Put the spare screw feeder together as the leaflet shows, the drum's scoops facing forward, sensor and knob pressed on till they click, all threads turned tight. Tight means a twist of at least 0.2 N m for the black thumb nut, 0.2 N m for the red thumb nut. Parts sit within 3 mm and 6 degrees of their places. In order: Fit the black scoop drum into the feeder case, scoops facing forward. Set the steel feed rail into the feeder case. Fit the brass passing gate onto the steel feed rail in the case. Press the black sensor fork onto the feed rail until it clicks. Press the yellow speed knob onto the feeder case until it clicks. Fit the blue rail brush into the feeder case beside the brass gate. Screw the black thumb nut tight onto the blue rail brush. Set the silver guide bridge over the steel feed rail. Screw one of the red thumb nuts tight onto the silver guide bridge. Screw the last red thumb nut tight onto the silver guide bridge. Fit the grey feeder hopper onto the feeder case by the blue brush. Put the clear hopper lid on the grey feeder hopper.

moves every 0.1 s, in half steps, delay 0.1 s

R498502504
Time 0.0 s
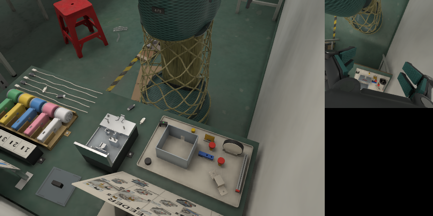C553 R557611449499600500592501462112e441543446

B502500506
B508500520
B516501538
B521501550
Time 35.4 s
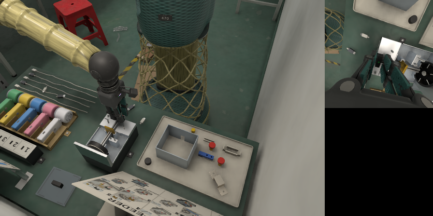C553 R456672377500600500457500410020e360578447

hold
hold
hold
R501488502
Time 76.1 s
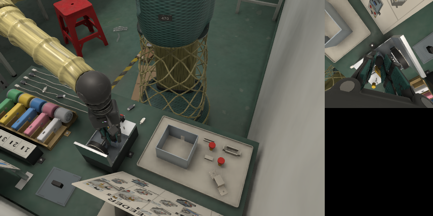C553 R455667352500600500400500498022e370577438

R503500501498604501500e528512470
R503500501498604501500
R503500501498602501500
R503500501498604501500
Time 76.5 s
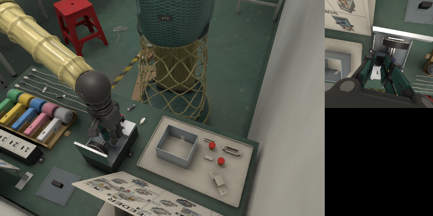C553 R455667352500600500428500569022e371573438

R503500501498604501500
R503500501500604500500
R503500501500604500500
R503500501500604500500
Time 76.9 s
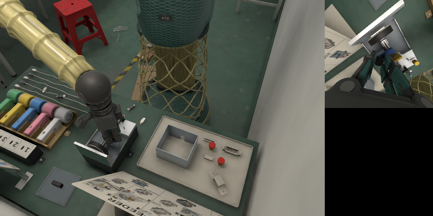C553 R455667352500600500497500600022e374567439

R503500501500580500500e531512468
R503500501498538501500
R503500501498510501500
hold
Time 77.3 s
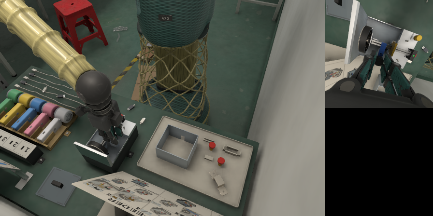C553 R455667352500600500542500591022e376564439

hold
R503500501500500500510
R503500501500500500507
hold
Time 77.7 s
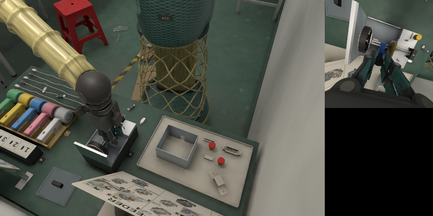C553 R455667352500600500542500591031e376564439

hold
R501498504498476501500
R501498504498434501500
R501500502500406500500e504560466
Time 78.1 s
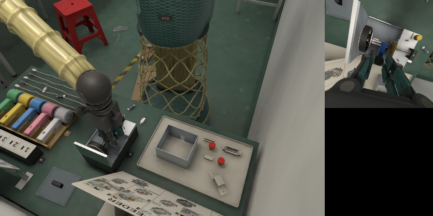C553 R455667352500600500530500596029e375565439

R501502502501398502500
R501504502501396502500
R501500502500396500500e507558467
R502500503500396500500
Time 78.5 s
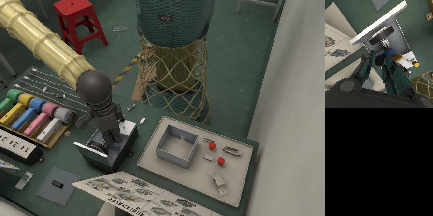C553 R455667352500600500455500589029e372572438

R499500503500396500500
R501502502500396500500
R501500502500396500500e513554468
R502500503500398500500
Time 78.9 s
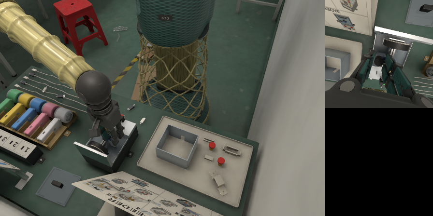C553 R455667352500600500405500532029e370577438

R501502502500398500500
R501500502498396501500
R502500503498396501500
R502500503501396502500e517550467
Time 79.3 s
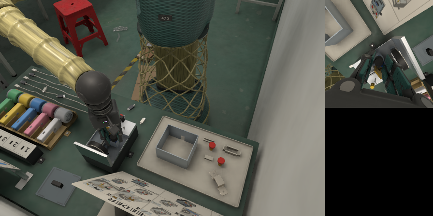C553 R455667352500600499410500457029e368580438

R501500502501396502500
R500502500500396500500
R501500502500396500500
R502498503500396500500
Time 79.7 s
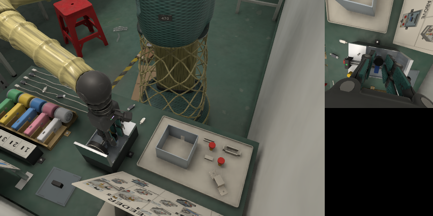C553 R455667352500600500466500406029e367585438

R504500502500396500500
R501502502501396502500e519540471
R501500502501398502500
R501500502500398500500
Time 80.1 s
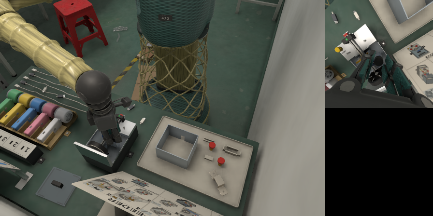C553 R455667352500600500542500409029e366588437

R504500502500396500500e519542471
R502500503500396500500
R501502502500396500500
R501500502498396501500
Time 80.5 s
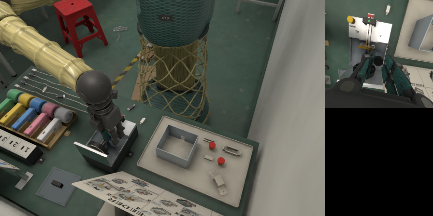C553 R455667352500600500593500464029e365591437

R501500502498396501500
R501500502500398500500e522536471
R501500502501398502483
R502502503501422502500
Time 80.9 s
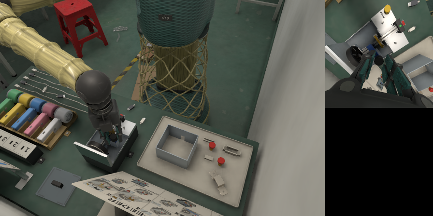C553 R455667352500600500592500539029e365593437

R502500503500464500500
hold
hold
R501500502500528500500
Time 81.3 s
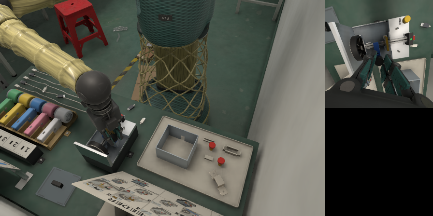C553 R455667352500600500579500562022e365594437

R501500502500568500500
R501500502500594500500e524514475
R501500502500604500500
R501500502500604500500
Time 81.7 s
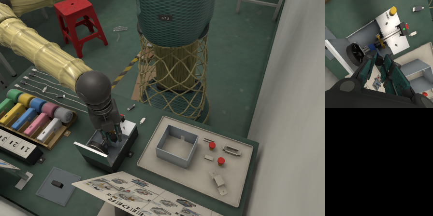C553 R455667352500600500599500514022e365592437

R501500502500604500500e526516471
R501500502500604500500
R501500502500604500500
R501500502500604500500
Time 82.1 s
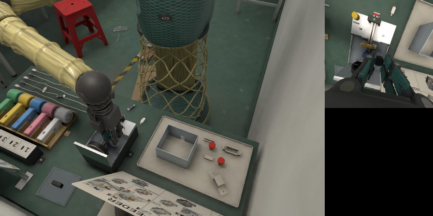C553 R455667352500600500580500440022e366589437

R501500502499604498500
R501500502499604498500
R501500502500602500500e526516471
R503500501498602501500
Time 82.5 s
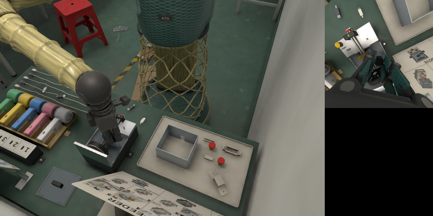C553 R455667352500600500516500401022e367586437

R503500501498604501500
R501500502498604501500
R501500502498604501500
R501500502498604501500
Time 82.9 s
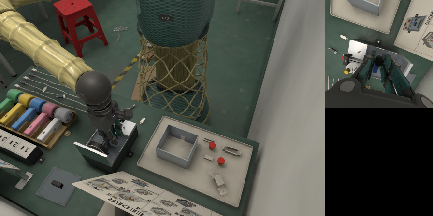C553 R455667352500600500442500418022e368582438

R501500502498604501500e528514470
R501500502498604501500
R503500501498604501500
R503500501498604501500
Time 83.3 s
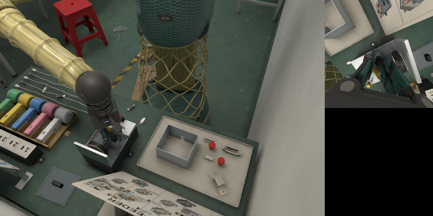C553 R455667352500600500402500482022e369579438

R503500501498604501500
R503500501498604501500
R503500501498602501500
R503500501498602501500e528512470
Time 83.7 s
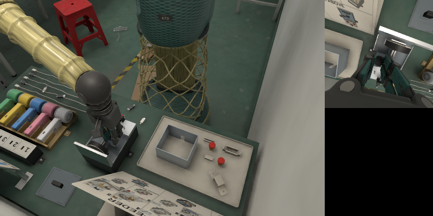C553 R455667352500600500417500556022e371574438

R503500501498604501500
R503500501500604500500
R503500501500604500500
R504500502500604500500
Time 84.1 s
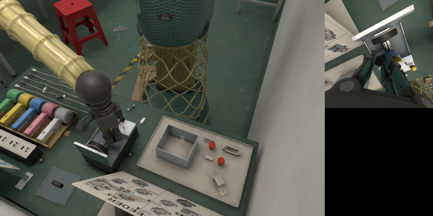C553 R455667352500600500480500598022e373569438

R504500502500602500500
R504500502500572500500
R504498502500532500500
hold
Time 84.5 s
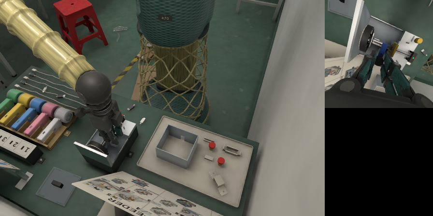C553 R455667352500600500540500592022e375565439

hold
R504498502500498500510
R504498502500498500507
hold
